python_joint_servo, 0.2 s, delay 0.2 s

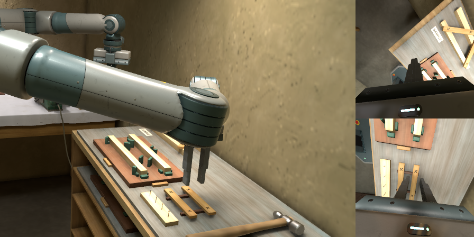R joints 76 39 -85 97 79 -87 -27, 623 -212 72, 0 0 -100, 100 -8 0, 36. L joints 83 56 -80 101 87 -95 -79, 603 359 176, 0 0 -100, 83 -56 0, 0. Torso joints 799. Base. Camera -34 -1132 582, 51 81 -29, 85 -51 9
right.servo_j([1.333, 0.674, -1.488, 1.697, 1.378, -1.526, -0.470])
right.gripper.move(0.036)
left.servo_j([1.452, 0.970, -1.395, 1.768, 1.514, -1.654, -1.379])
left.gripper.move(0.000)
torso.move(0.799)
base.move(0.000, 0.000, 0.000)

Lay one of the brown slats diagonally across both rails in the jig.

right.servo_j([1.306, 0.677, -1.497, 1.688, 1.352, -1.503, -0.479])
